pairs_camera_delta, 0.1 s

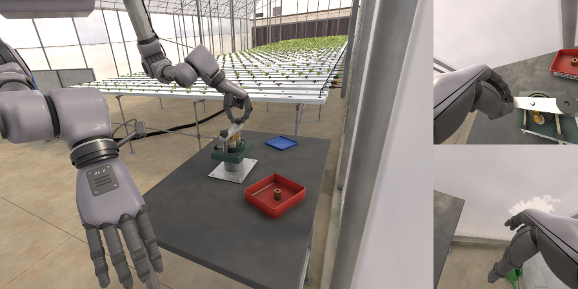R -124 154 364, 8 91 41, 56 30 -77, 96, tips 15 -12 123, 26 105 124, 5 106 125, -16 106 122, -40 102 103. L 71 -86 777, 8 91 41, -99 11 -5, 18, tips 16 -31 124, 22 -64 125, 5 -65 125, -12 -42 56, -28 -39 51. Camera 412, -8 -91 -41

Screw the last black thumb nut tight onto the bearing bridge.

R: position x=+1 y=+0 z=+0 | L: position x=-1 y=-3 z=+0 rotation rx=+2.0 ry=+24.3 rz=+10.5 grip=-15 thumb thumb_x=+1 thumb_y=-17 thumb_z=-6 index index_x=-1 index_y=+8 index_z=-2 middle middle_x=+0 middle_y=+9 middle_z=-4 ring ring_x=+0 ring_y=+0 ring_z=+0 little little_x=+0 little_y=+0 little_z=+1
